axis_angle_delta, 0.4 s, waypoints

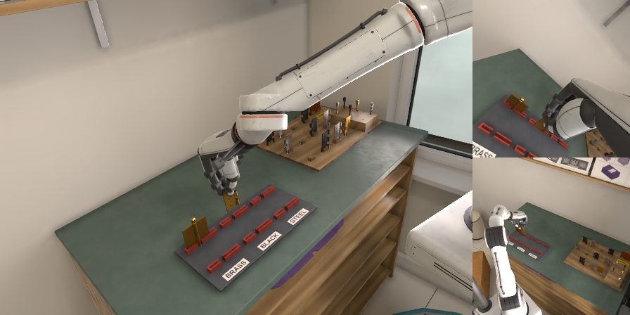R 480 497 175, 11 -9 -99, 97 24 9, 0, tips 21 55 176, 34 74 178, 9 75 177, -15 60 80, -31 59 72. Base. Camera -154 782 671, 76 -39 -51, -51 -85 -11

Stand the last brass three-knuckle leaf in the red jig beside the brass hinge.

position: -6.0 8.3 -1.4; rotation: 0.33 0.79 0.52 0.4; thumb: 0.2 1.9 -0.6; index: -0.3 -1.0 -0.4; middle: -0.1 -0.9 -0.4; ring: 0.0 0.0 0.0; little: 0.1 0.0 0.0
base: 0.0 0.0 0.0
